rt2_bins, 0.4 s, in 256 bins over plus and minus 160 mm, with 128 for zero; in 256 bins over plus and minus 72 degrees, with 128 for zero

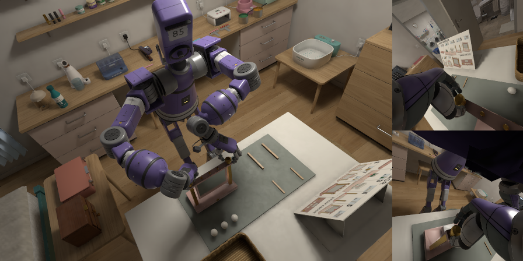R 474 -252 249, 0 1 -100, -67 75 1, 31, tips 15 24 124, 23 70 125, 7 70 125, -10 40 66. L 489 -62 250, 0 0 -100, -66 -75 0, 30, tips 15 -24 124, 24 -69 126, 6 -70 125, -10 -41 65. Base. Camera 935 -370 1087, -60 26 -75, 55 82 -15

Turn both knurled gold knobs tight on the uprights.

0 128 128 128 128 128 141 175 128 128 128 128 128 128 128 128 128 128 128 128 128 128 128 128 128 140 175 128 128 128 128 128 128 128 128 128 128 128 128 128 128 128
